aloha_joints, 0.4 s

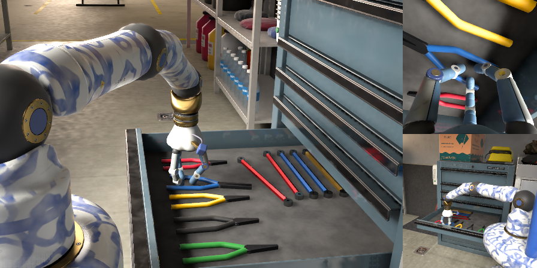R joints 6 83 12 37 -13 61 -99, 694 -20 16, -1 0 -100, -20 98 0, 22, tips 0 -19 147, 15 9 147, -18 11 146. Torso joints 277. Camera -369 -342 574, 90 24 -36, 27 -96 2
[0.097, 1.454, 0.203, 0.652, -0.232, 1.056, -1.730, 0.15, 0.000, -0.019, 0.147, 0.015, 0.009, 0.147, -0.018, 0.011, 0.146, 0.277]

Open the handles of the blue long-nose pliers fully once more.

[0.096, 1.500, 0.196, 0.553, -0.221, 1.099, -1.684, 0.33, 0.000, -0.032, 0.147, 0.028, 0.017, 0.146, -0.032, 0.018, 0.146, 0.277]
